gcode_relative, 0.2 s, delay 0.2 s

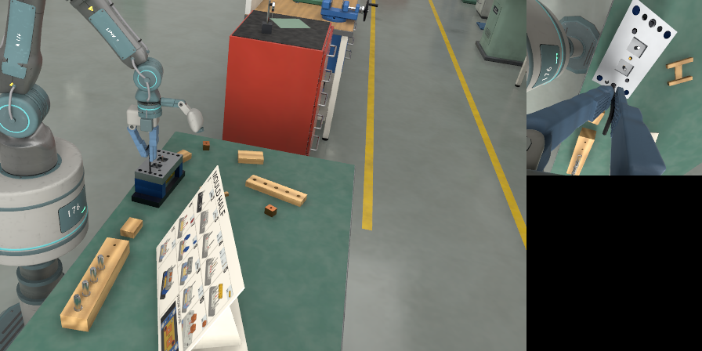R 368 92 152, 2 -3 -100, 98 20 1, 4. Base. Camera 906 -1093 924, -14 83 -53, 97 23 11

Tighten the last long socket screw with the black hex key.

G91 G1 X-0.3 Y0.7 Z0.0 A-0.5 B0.3 C22.5 S0.0
